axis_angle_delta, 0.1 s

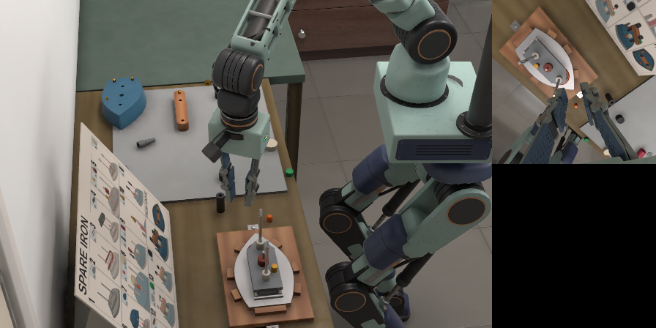R 417 352 968, -1 -4 -100, 95 -32 1, 25. Base. Camera 419 1418 1988, -1 -75 -66, -100 1 1

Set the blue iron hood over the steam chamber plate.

position: 2.6 -4.6 -1.0; rotation: -0.56 0.26 0.78 2.5; gripper: 6.4
base: 0.0 0.0 0.0
